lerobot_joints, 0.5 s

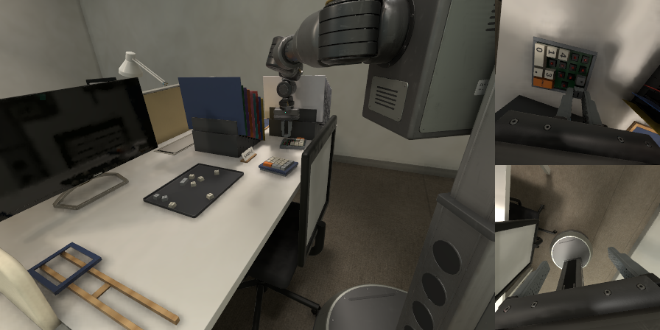R joints 124 25 -103 141 -67 21 -153, 351 -163 1034, 0 0 -100, 0 -100 0, 110. L joints 85 11 -111 40 -72 14 100, 665 242 799, -1 0 -100, 37 93 0, 18. Torso joints 709. Camera -436 486 1184, 90 -4 -43, -7 -100 -6
{"right_j1.pos": 124.3, "right_j2.pos": 25.1, "right_j3.pos": -103.0, "right_j4.pos": 141.3, "right_j5.pos": -66.8, "right_j6.pos": 20.8, "right_j7.pos": -153.1, "right_grip.pos": 100, "left_j1.pos": 84.6, "left_j2.pos": 10.8, "left_j3.pos": -111.3, "left_j4.pos": 39.5, "left_j5.pos": -71.6, "left_j6.pos": 13.6, "left_j7.pos": 100.3, "left_grip.pos": 16, "t1.pos": 709.4}

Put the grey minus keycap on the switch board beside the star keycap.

{"right_j1.pos": 124.3, "right_j2.pos": 25.2, "right_j3.pos": -103.0, "right_j4.pos": 141.3, "right_j5.pos": -66.8, "right_j6.pos": 20.8, "right_j7.pos": -153.2, "right_grip.pos": 100, "left_j1.pos": 84.5, "left_j2.pos": 10.2, "left_j3.pos": -111.8, "left_j4.pos": 38.2, "left_j5.pos": -71.3, "left_j6.pos": 14.0, "left_j7.pos": 99.7, "left_grip.pos": 14, "t1.pos": 709.4}
